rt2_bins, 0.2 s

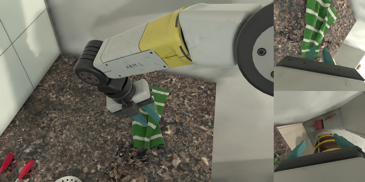R 508 70 1123, 0 0 -100, 0 -100 0, 110. L 339 576 970, 23 -42 -88, 40 -79 48, 28. Camera -31 473 1537, 61 24 -76, 37 -93 1

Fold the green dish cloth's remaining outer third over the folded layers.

0 128 128 128 128 128 128 0 161 128 131 154 139 119 191
